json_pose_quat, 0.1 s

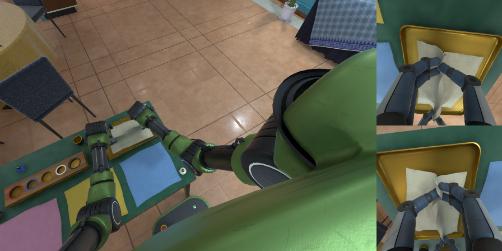R 643 -77 56, 0 -1 -100, -100 1 0, 0, tips 0 -6 142, 12 7 144, -12 7 144. L 646 108 56, 0 0 -100, 100 -1 0, 0, tips 0 7 142, 12 -5 143, -12 -5 144. Base. Head -32 60. Camera 91 -35 902, 42 -27 -87, -53 -85 0
{"right": {"position": [0.643, -0.077, 0.056], "rotation": [0.003, 0.702, -0.712, 0.003], "gripper": 0.000, "thumb": [0.000, -0.006, 0.142], "index": [0.012, 0.007, 0.144], "middle": [-0.012, 0.007, 0.144]}, "left": {"position": [0.646, 0.108, 0.056], "rotation": [0.000, 0.711, 0.703, 0.000], "gripper": 0.000, "thumb": [0.000, 0.007, 0.142], "index": [0.012, -0.005, 0.143], "middle": [-0.012, -0.005, 0.144]}, "base": [0.000, 0.000, 0.000], "head": [-0.559, 1.047]}

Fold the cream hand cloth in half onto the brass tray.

{"right": {"position": [0.651, -0.078, 0.083], "rotation": [0.004, 0.702, -0.712, 0.002], "thumb": [0.000, 0.010, 0.133], "index": [0.012, -0.006, 0.138], "middle": [-0.012, -0.006, 0.138]}, "left": {"position": [0.654, 0.108, 0.083], "rotation": [-0.001, 0.710, 0.704, -0.001], "thumb": [0.000, -0.010, 0.133], "index": [0.012, 0.007, 0.138], "middle": [-0.012, 0.007, 0.138]}, "head": [-0.557, 1.047]}
